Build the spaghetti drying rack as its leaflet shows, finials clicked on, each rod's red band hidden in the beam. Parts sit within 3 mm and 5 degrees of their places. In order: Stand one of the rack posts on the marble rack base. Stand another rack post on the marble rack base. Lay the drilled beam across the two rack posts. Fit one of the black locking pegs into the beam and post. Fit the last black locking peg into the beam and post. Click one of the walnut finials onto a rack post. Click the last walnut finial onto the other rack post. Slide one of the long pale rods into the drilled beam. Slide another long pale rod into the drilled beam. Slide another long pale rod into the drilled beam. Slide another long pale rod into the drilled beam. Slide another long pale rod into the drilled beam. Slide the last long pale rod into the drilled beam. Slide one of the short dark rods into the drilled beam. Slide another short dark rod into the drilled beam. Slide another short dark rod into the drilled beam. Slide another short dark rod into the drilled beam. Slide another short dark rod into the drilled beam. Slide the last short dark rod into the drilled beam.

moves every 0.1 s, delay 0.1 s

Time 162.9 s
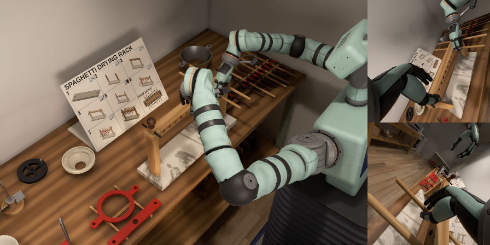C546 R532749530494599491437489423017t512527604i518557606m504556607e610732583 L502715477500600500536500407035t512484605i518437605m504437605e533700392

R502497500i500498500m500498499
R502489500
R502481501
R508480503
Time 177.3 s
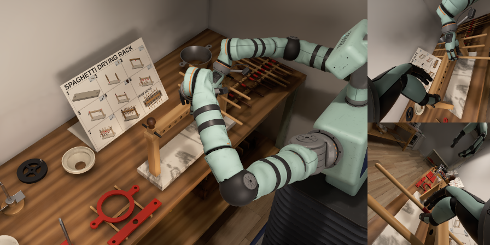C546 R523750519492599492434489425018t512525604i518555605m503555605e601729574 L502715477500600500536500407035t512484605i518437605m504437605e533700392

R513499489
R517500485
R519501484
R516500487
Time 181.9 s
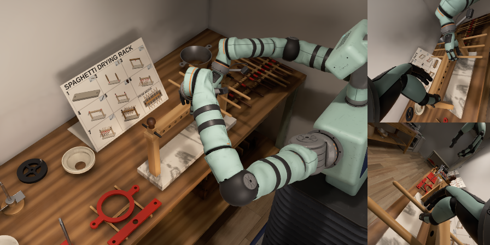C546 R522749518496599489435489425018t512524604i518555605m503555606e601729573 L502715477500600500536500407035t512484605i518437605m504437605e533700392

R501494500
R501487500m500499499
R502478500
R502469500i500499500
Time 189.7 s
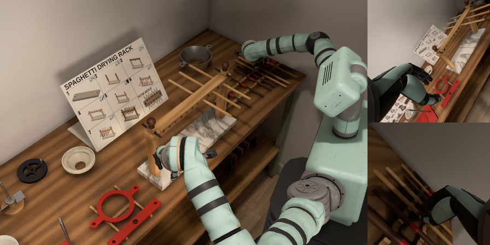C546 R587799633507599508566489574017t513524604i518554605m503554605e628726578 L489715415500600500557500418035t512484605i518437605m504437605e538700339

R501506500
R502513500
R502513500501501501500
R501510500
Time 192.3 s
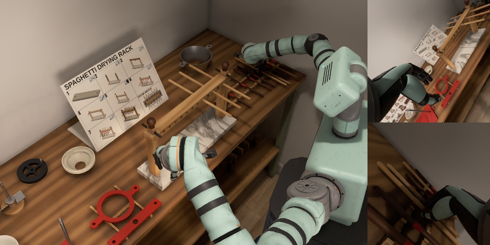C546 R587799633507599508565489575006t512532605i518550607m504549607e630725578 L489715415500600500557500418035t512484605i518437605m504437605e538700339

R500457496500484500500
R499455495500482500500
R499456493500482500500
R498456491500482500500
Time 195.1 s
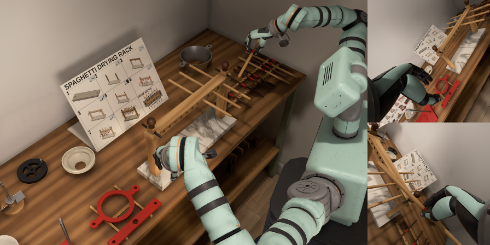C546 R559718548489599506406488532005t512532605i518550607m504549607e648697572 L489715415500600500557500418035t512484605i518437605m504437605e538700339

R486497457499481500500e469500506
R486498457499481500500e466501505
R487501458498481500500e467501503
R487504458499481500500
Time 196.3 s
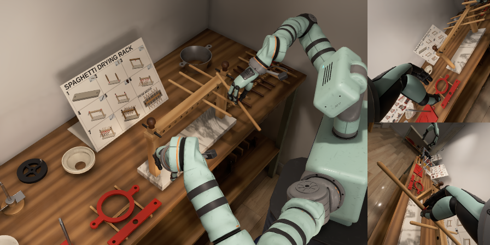C546 R542730495490599497413490451005t512532605i518550607m504549607e602706570 L489715414500600500557500418035t512484605i518437605m504437605e538700339

R490528469499482500500
R490528473499483500500
R492526478500485500500
R493522483500488500500
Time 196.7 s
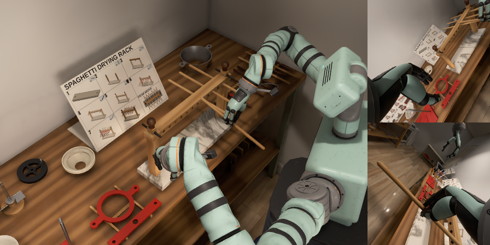C546 R538742482492599494430490430005t512532605i518550607m504549607e590717565 L488715414500600500557500418035t512484605i518437605m504437605e538700339

R494516489499493500500
R496511495499497501500
R498505499
hold
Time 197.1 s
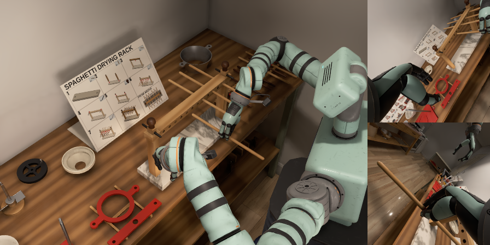C546 R535749478492599493437489423005t512532605i518550607m504549607e586723563 L489715414500600500557500418035t512484605i518437605m504437605e538700339

R502499500
hold
R501499501
R497499504
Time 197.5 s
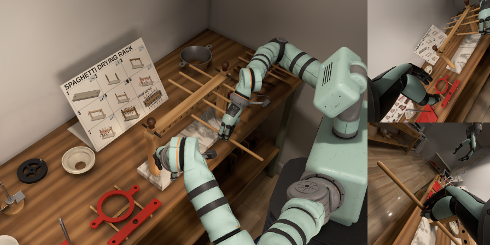C546 R535750478492599493437489423005t512532605i518550607m504549607e586723563 L489715414500600500557500418035t512484605i518437605m504437605e538700339

R493500508
R492500509
R493500508
R494499507
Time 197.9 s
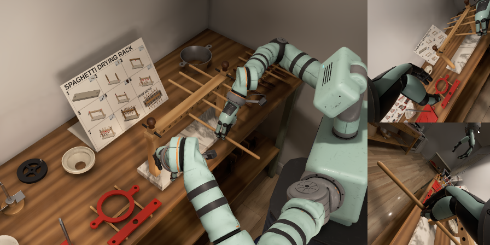C546 R531750481492599493437489423005t512532605i518550607m504549607e587724564 L489715414500600500557500418035t512484605i518437605m504437605e538700339

R495498506
R496498505
R497499504
R499499503
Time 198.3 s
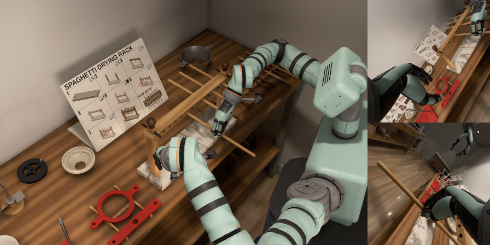C546 R529750483492599493436489424005t512532605i518550607m504549607e587725564 L489715414500600500557500418035t512484605i518437605m504437605e538700339

hold
hold
hold
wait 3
R503499501
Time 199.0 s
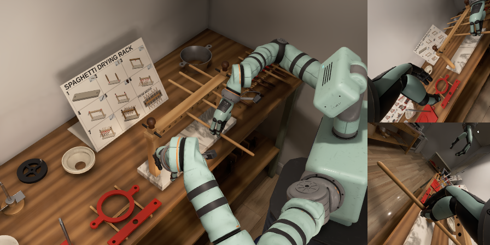C546 R528750484492599493436489424005t512532605i518550607m504549607e587725564 L489715414500600500557500418035t512484605i518437605m504437605e538700339

hold
R502498500
hold
R500498501
R496497505500500499500
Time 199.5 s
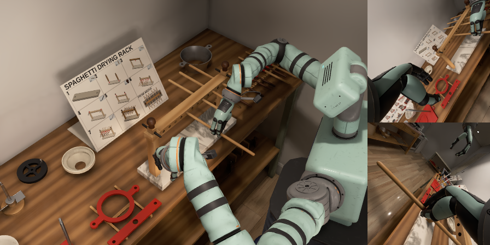C546 R528750484492599493436489424005t512532605i518550607m504549607e587725564 L489715414500600500557500418035t512484605i518437605m504437605e538700339

R491496509499500498500
R485497514
R481498518
R478498521
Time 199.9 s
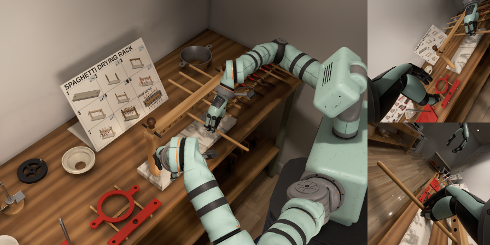C546 R522749489494599492436490424005t512532605i518550607m504549607e587725564 L489715414500600500557500418035t512484605i518437605m504437605e538700339

R476499522
R477499522
R479498521
R484498516
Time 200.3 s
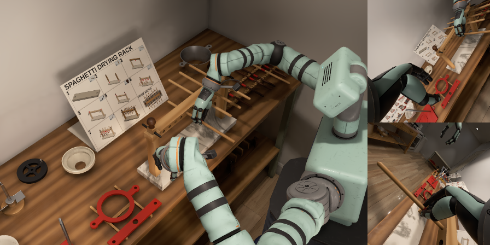C546 R511750499494599492436490423005t512532605i518550607m504549607e585726562 L489715414500600500557500418035t512484605i518437605m504437605e538700339

R490498510
R496499505
R500499502
hold
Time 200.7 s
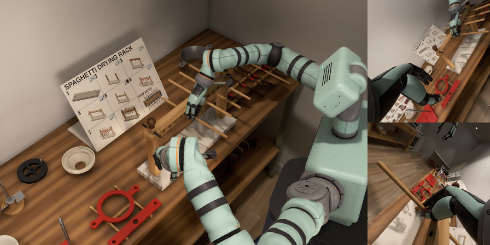C546 R508750501494599492436490424005t512532605i518550607m504549607e584727561 L489715414500600500557500418035t512484605i518437605m504437605e538700339

hold
Rt500503499i500498499m500498499
Rt499500500i500499500m500499500
Rt500499500i500501500m500501500
Rt500499500i500502500m500502500
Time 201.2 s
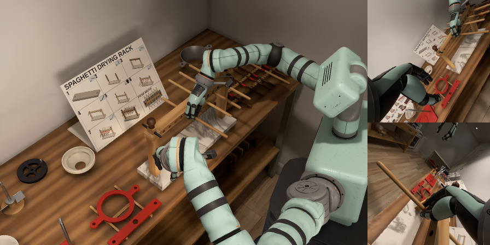C546 R508750501494599492436490424007t512530605i518550607m503550607e584727561 L489715414500600500557500418035t512484605i518437605m504437605e538700339

Rt500498500i500503500m500503500
Rt500498500i500503500m500503500
Rt500494499i500505499m500505499
Ri499503499m500503499
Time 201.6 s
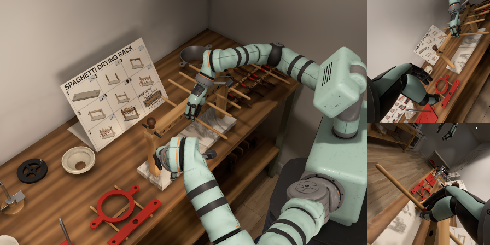C546 R508750501494599492436490424013t512528605i518553607m503553607e584727561 L489715414500600500557500418035t512484605i518437605m504437605e538700339

Rt500497499i499501499m500501499
hold
R505499497
R510499492m500499500
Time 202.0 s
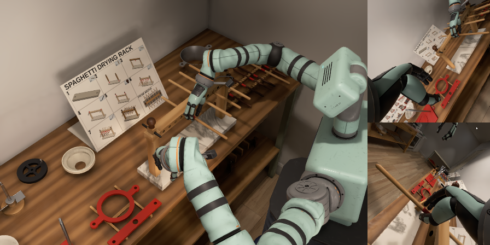C546 R508750501494599492436490424018t512524604i517555605m503555606e584727561 L489715414500600500557500418035t512484605i518437605m504437605e538700339

R515499488
R519500485
R518500486
R514500489i500499500
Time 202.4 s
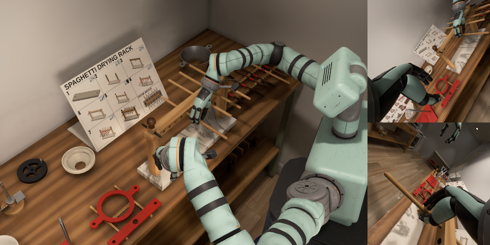C546 R514750496493599492436490424018t512524604i517555605m503554606e586726563 L489715414500600500557500418035t512484605i518437605m504437605e538700339

R509499494
R505499498
hold
hold
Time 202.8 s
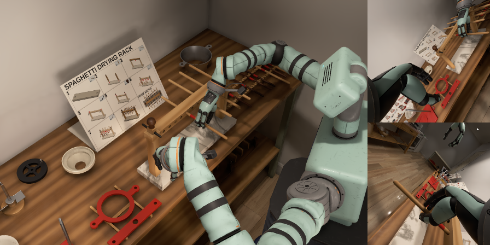C546 R517751493494599492436490424017t512524604i517554605m503554606e586726563 L488715414500600500557500418035t512484605i518437605m504437605e538700339

R501498500
hold
hold
R501498500
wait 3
R501500500
hold
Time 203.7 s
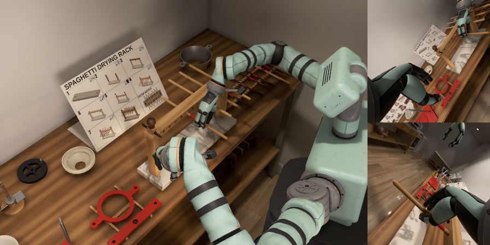C546 R517750493494599492436490424017t512524604i517554605m503554606e586726563 L489715414500600500557500418035t512484605i518437605m504437605e538700339

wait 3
R502498501
R502499501
R502499501
hold
hold
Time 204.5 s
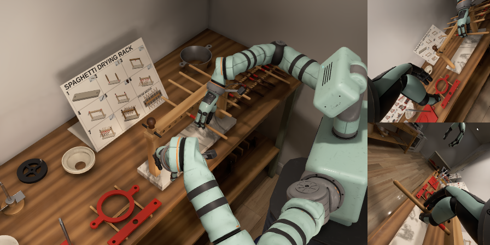C546 R517751493494599492436490424017t512524604i517554605m503554606e586726563 L489715414500600500557500418035t512484605i518437605m504437605e538700339

Rt501503500i501498500m500497500
Rt500503500
Ri501498500
Rt500503500i500498500m500497500
Rt500503500i500498500
Rt500503500i500498500m500497500
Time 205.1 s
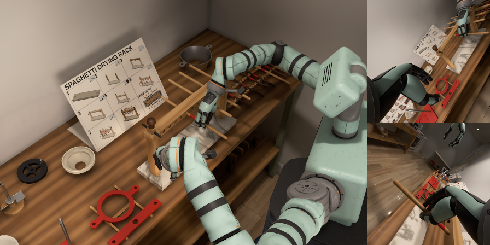C546 R517751493494599492436490424010t513528604i518551605m503550606e586726563 L489715414500600500557500418035t512484605i518437605m504437605e538700339

Rt501504500i500498500m500497499
Rt500504500i500498500m500496499
Ri499498500
Rt500505499i499498500
Rt500507499i499498500m500496499
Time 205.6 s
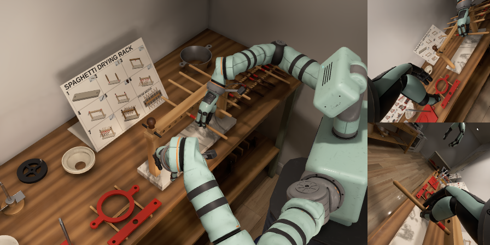C546 R517751493494599492436490424007t513530605i518549606m503549606e586726563 L489715414500600500557500418035t512484605i518437605m504437605e538700339

Rt500508498
Rt500509498m500495498
R501497501499500498500
R501495501498500497500
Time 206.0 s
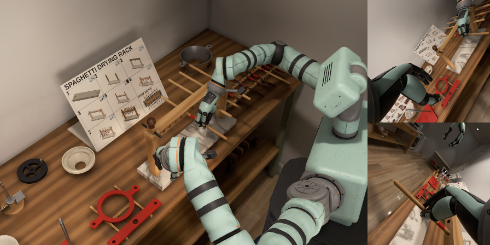C546 R517750493495600491436490424006t512531605i517550606m503549607e586726563 L489715414500600500557500418035t512484605i518437605m504437605e538700339

R497496504
R493498508499500500500
R491499510
R490499511
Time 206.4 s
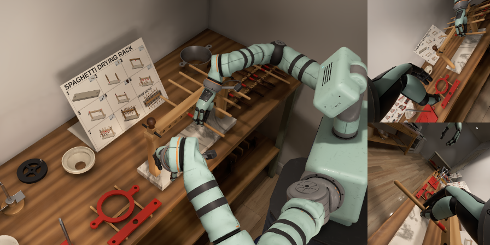C546 R514750496497599490436490424006t512531605i517550606m503549607e585726562 L489715414500600500557500418035t512484605i518437605m504437605e538700339

R489498511
R490498510
R492499509
R494499507
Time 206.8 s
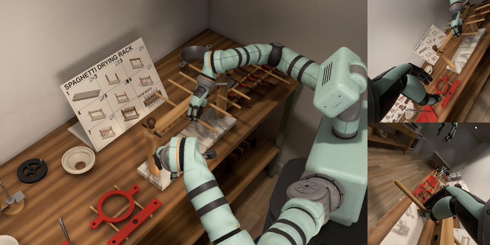C546 R509750500497599490436490424006t512531605i517550606m503549607e584727561 L489715414500600500557500418035t512484605i518437605m504437605e538700339

hold
R500498501
R501498501500501500500
hold
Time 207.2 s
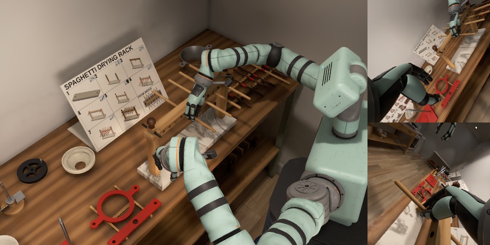C546 R508750501497599490436490424006t512531605i517550606m503549607e583727561 L489715414500600500557500418035t512484605i518437605m504437605e538700339

R502499500
Rt500504499m500496499
Rt500501500i500499500m500499500
Rt500499500i500501500m500501500
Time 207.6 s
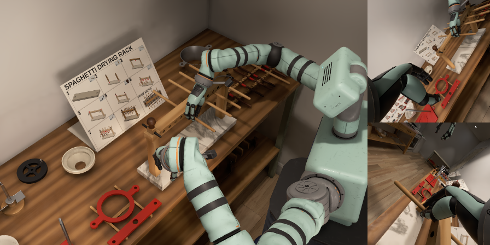C546 R508750501497599490436490424007t512531605i517550606m503549607e583727561 L489715414500600500557500418035t512484605i518437605m504437605e538700339

Ri500502500
Rt500499500i500502500m500502500
Rt500498500i500503500m500503500
Rt500494499i500505499m500505499
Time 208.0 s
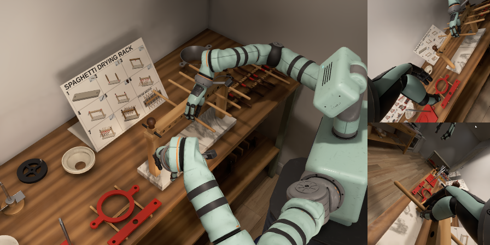C546 R508750501497599490436490424011t512529606i517553606m503552607e583727561 L489715414500600500557500418035t512484605i518437605m504437605e538700339

Ri500503499
Ri500501499m501502499
Rt501499500
R502497501i500499500m501499500
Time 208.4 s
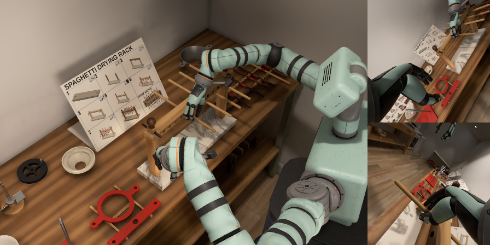C546 R508750501497599490436490424019t512524605i517555605m503555606e583727561 L489715414500600500557500418035t512484605i518437605m504437605e538700339

R502489501m500499500
R502480501
R507478506500504500500
R514478513500510500500
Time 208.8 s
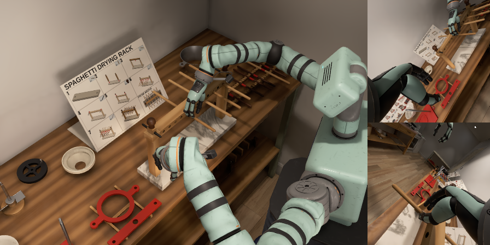C546 R509743502496599490434490426017t513524605i517554605m503554606e584723562 L488715414500600500557500418035t512484605i518437605m504437605e538700339

R524478525500517500500
R532478536501523500500
R537479541500526499500
R538480542500527499500
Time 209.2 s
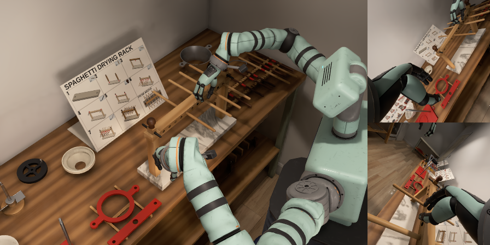C546 R521735516493599492414490451017t513524605i517554605m503554606e602714571 L489715414500600500557500418035t512484605i518437605m504437605e538700339

R538482543500527499500
R538484543501527499500
R538486544501527499500
R538488545500527499500
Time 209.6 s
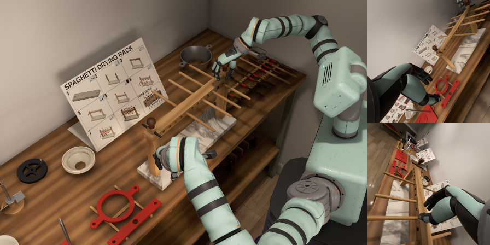C546 R536728535491599496401490489017t513524605i517554605m503554606e626705576 L489715414500600500557500418035t512484605i518437605m504437605e538700339

R539490545500527499500
R539493546501527499500
R537497547501527499500
R536500547501527499500
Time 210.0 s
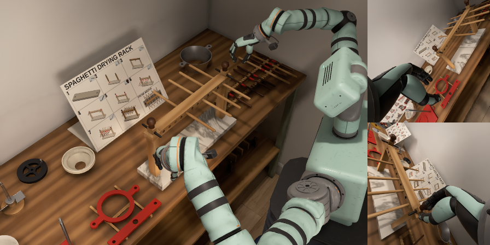C546 R552726556490600500405491529017t513524605i517554605m503554606e648700573 L489715414500600500557500418035t512484605i518437605m504437605e538700339

R535504547501528498500
R534509547501528498500
R532515547501527499500
R530519547501527499500
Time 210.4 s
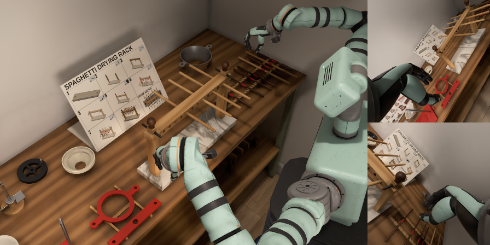C546 R566730576492600504424492565017t513524605i517554605m503554606e662697567 L489715414500600500557500418035t512484605i518437605m504437605e538700339

R528524546501528499500
R526528545501528499500
R523531544501527499500
R521534543501527499500
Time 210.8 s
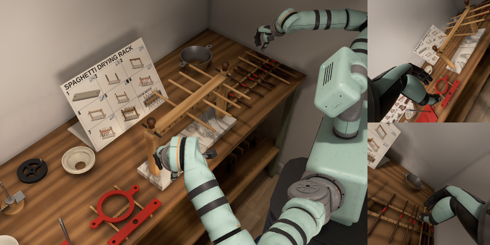C546 R577742596495600506457492590017t513524605i517554605m503554606e664696565 L489715414500600500557500418035t512484605i518437605m504437605e538700339

R519538542501528499500
R517540541502528499500
R516541539502527499500
R515543538501527499500
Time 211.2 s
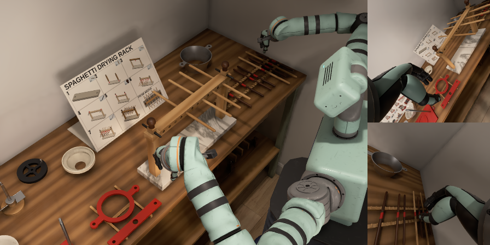C546 R584759614499600508496492600017t513524605i517554605m503554606e658702570 L489715415500600500557500418035t512484605i518437605m504437605e538700339

R514544537501527499500
R513545535502528500500e470527515
R511547533502528500500
R510547530502527499500
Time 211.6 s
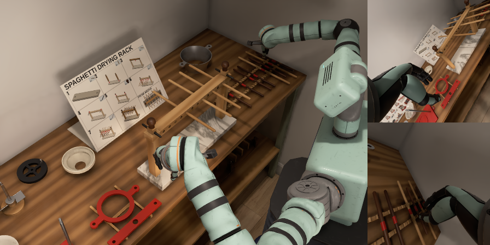C546 R589779630502600508537492593017t513524605i517554605m503554606e645713576 L489715415500600500557500418035t512484605i518437605m504437605e538700339

R508545524501524499500
R506539518501520499500
R504528510502514499500
R503519504502509499500
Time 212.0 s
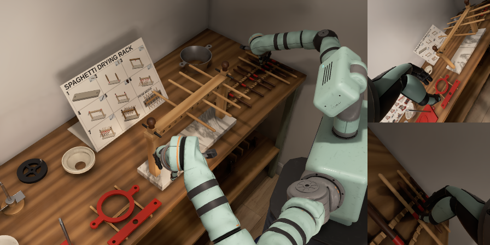C546 R592796639506600507563490577017t513524605i517554605m503554606e633726579 L489715415500600500557500418035t512484605i518437605m504437605e538700339

R502509501501505500500
R501502499
hold
hold
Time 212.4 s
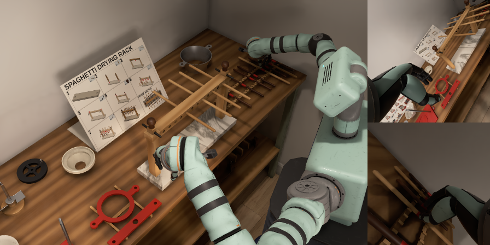C546 R592799639507599508566490574017t513524605i517554605m503554606e631728578 L489715415500600500557500418035t512484605i518437605m504437605e538700339

hold
hold
R500498499
hold
R500498499
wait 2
R501506499
R502513498500500499500
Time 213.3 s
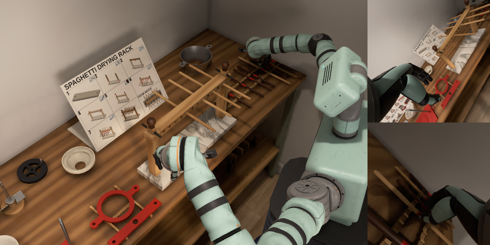C546 R592799639507599508566490574017t513524605i517554605m503554606e630729578 L489715415500600500557500418035t512484605i518437605m504437605e538700339

R502514499
R501511499
R501505499
hold
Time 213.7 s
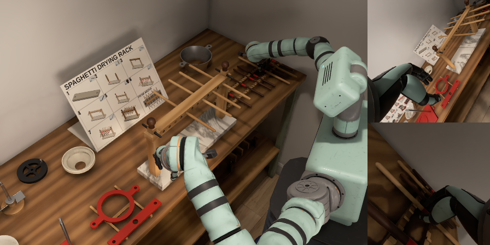C546 R592805639508599508566489574017t513524605i517554605m503554606e629732578 L489715415500600500557500418035t512484605i518437605m504437605e538700339

hold
Rt500505500i501497500m500496500
Rm500497500
Rt500506499m500497500
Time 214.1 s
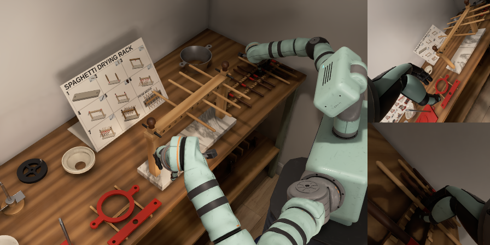C546 R592805639508599508566489574012t513528605i518552605m503552606e629732578 L489715415500600500557500418035t512484605i518437605m504437605e538700339

Rt501507499i500497500m500497500
Rt501507499m500497500
Rt500507499i500497500m500496500
Rt500508498
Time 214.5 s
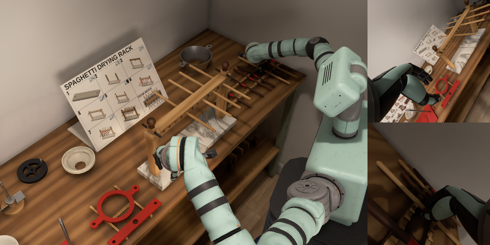C546 R592805639508599508566489574007t513531605i518551606m503550606e629732578 L489715415500600500557500418035t512484605i518437605m504437605e538700339

Rt500509498i499497500m500496499
Rt500510497
Rt499510497
Ri499496499
hold
